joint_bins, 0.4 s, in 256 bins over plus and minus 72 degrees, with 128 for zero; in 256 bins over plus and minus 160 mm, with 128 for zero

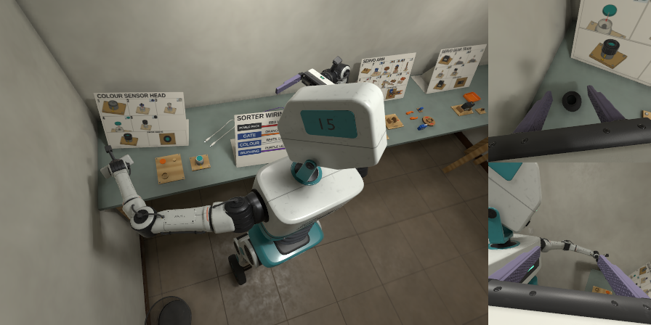R joints 55 34 -4 112 -49 82 -16, 328 -89 537, -21 98 -7, 98 20 -8, 128. L joints 54 66 -65 61 -107 37 13, 616 621 72, 62 17 -76, 27 -96 0, 78. Torso joints 393. Base. Camera -141 393 1165, 41 -29 -86, -43 -90 10

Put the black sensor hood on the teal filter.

128 128 128 128 128 128 128 255 124 122 128 120 130 122 124 132 128 128 128 128
